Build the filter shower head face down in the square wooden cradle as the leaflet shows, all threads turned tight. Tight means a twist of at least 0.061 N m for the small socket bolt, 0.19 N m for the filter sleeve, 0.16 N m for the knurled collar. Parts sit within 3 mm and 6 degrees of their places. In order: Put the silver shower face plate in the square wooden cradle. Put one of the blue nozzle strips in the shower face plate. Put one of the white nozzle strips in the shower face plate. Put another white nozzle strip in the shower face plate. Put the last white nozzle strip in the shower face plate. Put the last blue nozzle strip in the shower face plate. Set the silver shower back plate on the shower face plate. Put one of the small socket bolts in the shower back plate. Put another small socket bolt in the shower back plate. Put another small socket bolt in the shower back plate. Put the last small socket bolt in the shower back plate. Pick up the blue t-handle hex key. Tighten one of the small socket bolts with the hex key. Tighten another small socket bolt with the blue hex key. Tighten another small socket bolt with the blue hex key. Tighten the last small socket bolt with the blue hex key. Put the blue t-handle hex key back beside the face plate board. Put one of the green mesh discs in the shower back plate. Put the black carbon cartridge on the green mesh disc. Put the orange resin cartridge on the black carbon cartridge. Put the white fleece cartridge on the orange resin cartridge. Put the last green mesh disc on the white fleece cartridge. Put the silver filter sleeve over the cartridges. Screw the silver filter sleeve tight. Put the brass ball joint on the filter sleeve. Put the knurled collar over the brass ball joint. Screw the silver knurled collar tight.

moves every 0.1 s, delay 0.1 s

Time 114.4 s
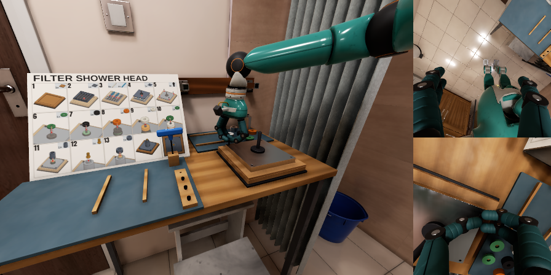C522 R521555366497600502430497571000t500491629i512507630m488504629e588483333 L426469225500600500562500578126t500575645i512426647m488426647e406434157 E448522

R500503499
R500503499
R500503500
hold
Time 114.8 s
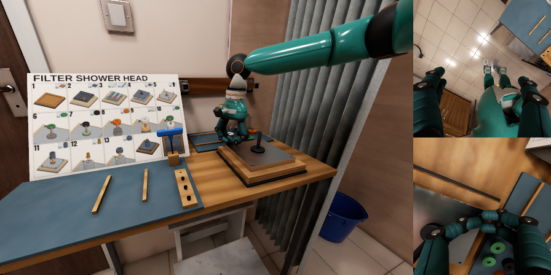C522 R521557365497600502430497571000t500491629i512507630m488504629e588484333 L426469225500600500562500578126t500575645i512426647m488426647e406434157 E448522

R499501500
hold
R500500500
hold
Rt500501500i500499500
Rt500499500i500501500m500501500
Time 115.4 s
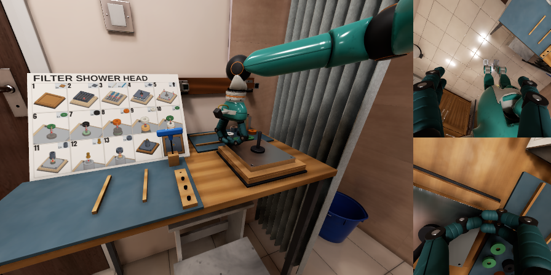C522 R521557366497600502430497571000t500491629i512508631m488504629e588484333 L426469225500600500562499578126t500575645i512426647m488426647e406434157 E448522

Rt500498500i500502500m500503500
Rt500496500i500504500m500504500
Rt500495500i500505500m500505500
Rt500494500i500506500m500508501
Rt500497500
Rm500505501
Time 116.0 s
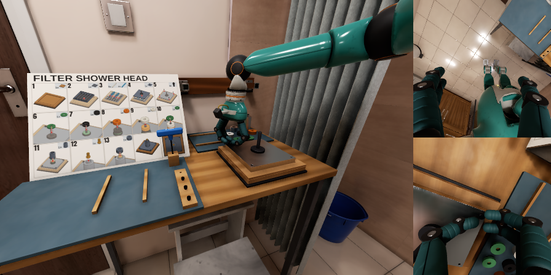C522 R521557366497600502430497571008t500485629i512513631m488510630e588484333 L426469225500600500562500578126t500575645i512426647m488426647e406434157 E448522

hold
hold
hold
R500494500
R499488499
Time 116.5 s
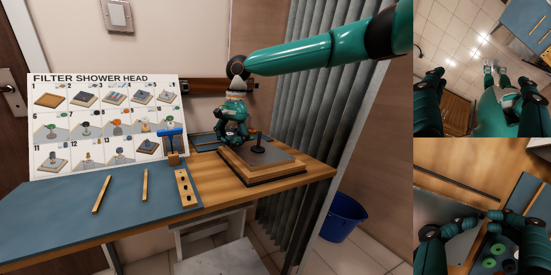C522 R521557366497600502430497571013t500484629i512515631m488515630e588484333 L426469225500600500562500578126t500575645i512426647m488426647e406434157 E448522

R497485497500497500500
R495485494500493500500
R492487490500488500500
R488489486500483499500
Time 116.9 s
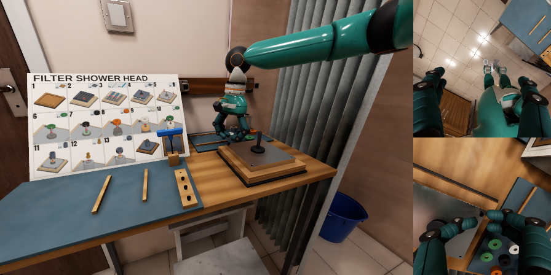C522 R520552364497600502426496568013t500484629i512515631m488515630e588481334 L426469225500600500562500578126t500575645i512426647m488426647e406434157 E448522

R483491481500481499500
R480493477500481499500
R476494473500481500500
R474494471500481500500
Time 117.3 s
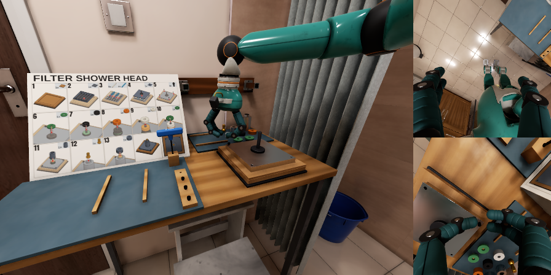C522 R513548356498600501411498546013t500484629i512515631m488515630e585482335 L426469225500600500562500578126t500575645i512426647m488426647e406434157 E448522

R475495472500480499500
R478497475500480499500
R478498476500481500500
R478499476500481500500
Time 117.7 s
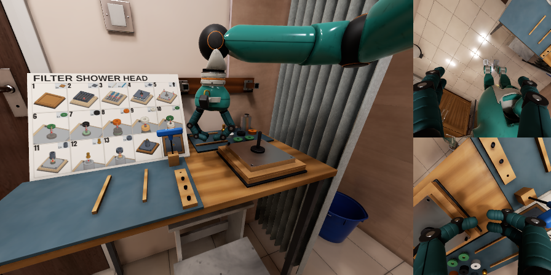C522 R502546345499600501402499518013t500484629i512515631m488515630e577488338 L426469225500600500562500578126t500575645i512426647m488426647e406434157 E448522

R480500476500481499500
R481503478500481499500
R483506481500481500500
R485509483500482500500
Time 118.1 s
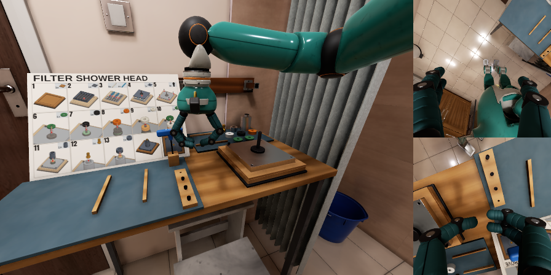C522 R493546335500600500401500490013t500484629i512515631m488515630e567493339 L426469225500600500562500578126t500575645i512426647m488426647e406434157 E448522

R486515485500485500500
R487521486500489500500
R491524490
R495523494
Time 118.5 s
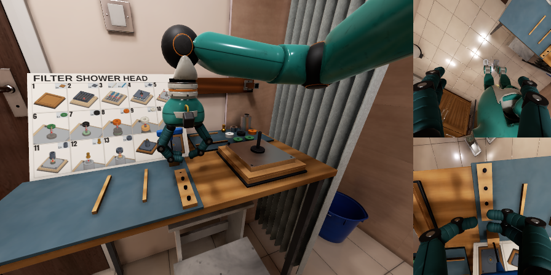C522 R487552328500600500405500468013t500484629i512515631m488515630e560499339 L426469225500600500562500578126t500575645i512426647m488426647e406434157 E448522

R499514498
R500505500500500500500
hold
hold
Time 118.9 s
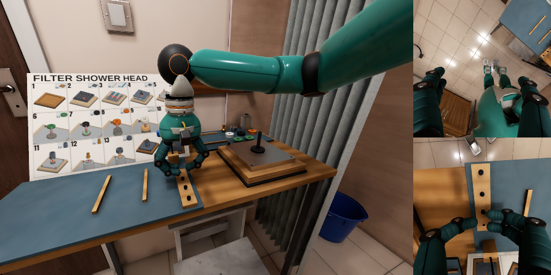C522 R486559326500600500406500467013t500484629i512515631m488515630e559503338 L426469225500600500562500578126t500575645i512426647m488426647e406434157 E448522

hold
Re500512496
Re499523492
R500500500e498528489
Re497528487
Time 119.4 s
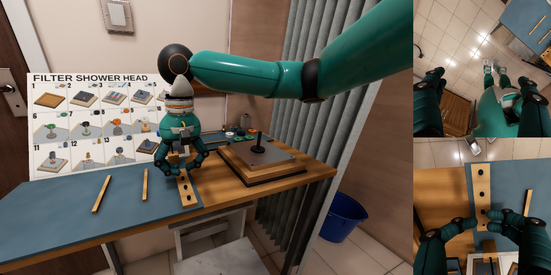C522 R486558326500600500406500467013t500484629i512515631m488515630e559507336 L426469225500600500562499578126t500575645i512426647m488426647e405434157 E448522

Re496527486
hold
hold
R500500501
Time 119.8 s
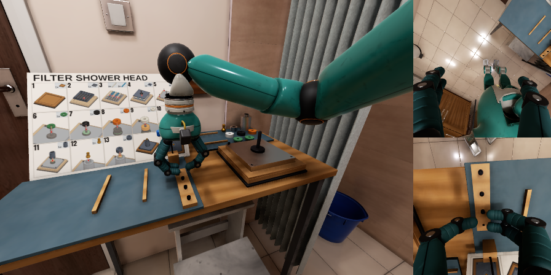C522 R486558326500600499406500467013t500484629i512515631m488515630e558517331 L426469225500600500562499578126t500575645i512426647m488426647e405434157 E448522

hold
hold
R500505500
R499510500
R499511500e503498501
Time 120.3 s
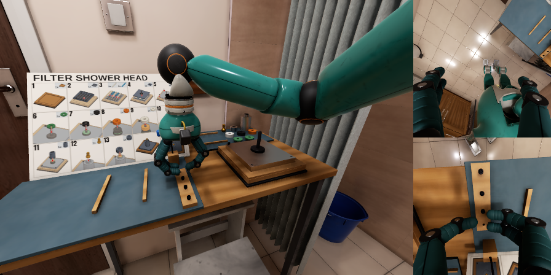C522 R486559327500600500406500467013t500484629i512515631m488515630e558517331 L426469225500600500562499578126t500575645i512426647m488426647e406434157 E448522

R499508500500500501500e503494503
R500505500e503496502
R500505499
R500504500
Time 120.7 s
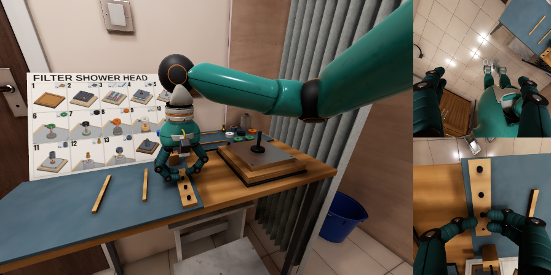C522 R486563327500600500406500467013t500484629i512515631m488515630e559516332 L426469225500600500562500578126t500575645i512426647m488426647e406434157 E448522

R500504500
hold
hold
Rt500505500i500496500m500496500
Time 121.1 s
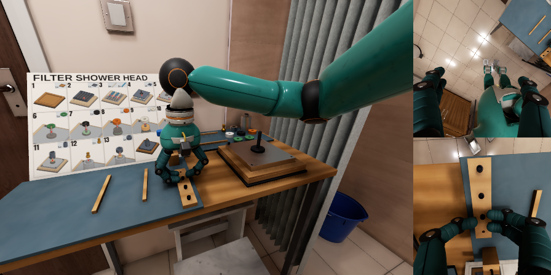C522 R486564327500600500406500467013t500484629i512515631m488515630e559517332 L426469225500600500562499578126t500575645i512426647m488426647e405434157 E448522

Ri500495500m500495500
Rt500505501i500495500m500495500
Rt500503501i500495500m500495500
R500501500t500503500i500495500m500495500
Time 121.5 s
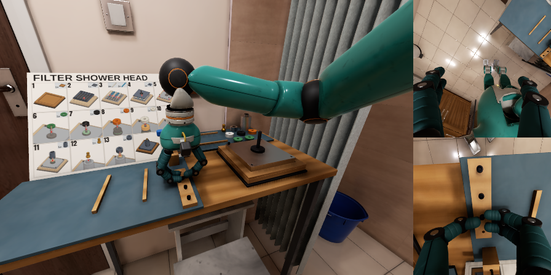C522 R486564327500600500406500467003t500489629i512511630m488510630e559517332 L426469225500600500562499578126t500575645i512426647m488426647e405434157 E448522

Rt500498500i500501500m500495500
Rt500499500i500499500m500500499
Rt500501499i500498499m500500499
Rt500502499
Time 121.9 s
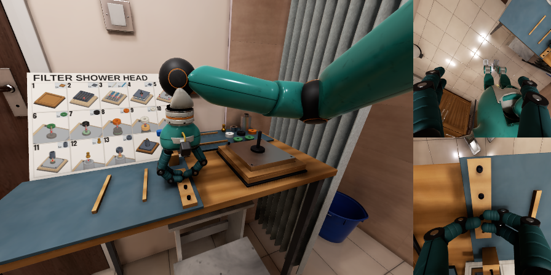C522 R486564327500600500406500467001t500490629i512509630m488506630e559517332 L426469225500600500562499578126t500575645i512426647m488426647e406434157 E448522

Rt500503499m500499500
hold
Ri500497499
hold
